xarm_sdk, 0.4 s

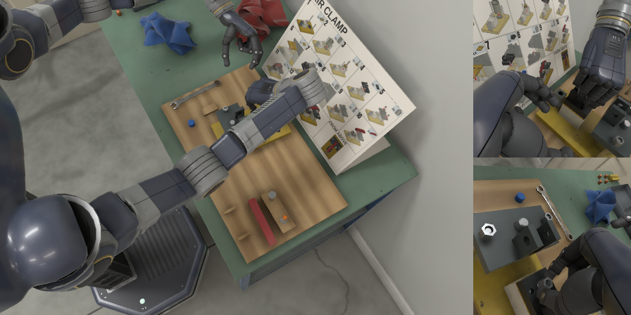R 553 16 107, 5 3 -100, -51 86 0, 2, tips 17 35 124, 17 57 125, 6 45 62, -10 43 56, -22 42 51. L 566 149 159, -46 -62 -64, -80 60 0, 53, tips 15 -13 125, 24 -81 126, 7 -81 126, -10 -40 66, -21 -39 59. Base. Camera 267 -411 1049, 16 33 -93, 88 -48 -2
right.set_servo_cartesian([553.2, 15.5, 106.8, -180.0, 3.5, -149.4])
right.set_gripper_position(14)
right.move_thumb(17.2, 34.7, 123.7)
right.move_index(16.8, 57.2, 125.3)
right.move_middle(6.4, 45.4, 62.5)
right.move_ring(-10.3, 42.7, 56.2)
right.move_little(-21.8, 41.5, 51.1)
left.set_servo_cartesian([565.6, 149.1, 158.9, -180.0, -50.4, -126.6])
left.set_gripper_position(468)
left.move_thumb(15.2, -12.8, 124.6)
left.move_index(23.8, -80.6, 125.6)
left.move_middle(6.6, -80.7, 125.9)
left.move_ring(-9.7, -40.1, 66.1)
left.move_little(-21.4, -38.8, 59.5)
base.move(0.0, 0.0, 0.0)

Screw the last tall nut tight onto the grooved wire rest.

right.set_servo_cartesian([553.3, 14.9, 106.3, -179.8, 3.8, -186.1])
right.set_gripper_position(0)
right.move_thumb(18.9, 49.8, 118.2)
right.move_index(19.0, 41.1, 119.1)
right.move_middle(6.4, 44.6, 63.2)
right.move_ring(-10.7, 42.3, 55.7)
right.move_little(-21.4, 41.5, 51.0)
left.set_servo_cartesian([565.4, 148.9, 159.0, -180.0, -50.4, -126.6])
left.set_gripper_position(472)
left.move_thumb(15.3, -12.9, 124.7)
left.move_index(23.8, -80.8, 125.6)
left.move_middle(6.6, -80.8, 125.9)
left.move_ring(-9.8, -40.1, 65.8)
left.move_little(-21.2, -38.8, 59.5)
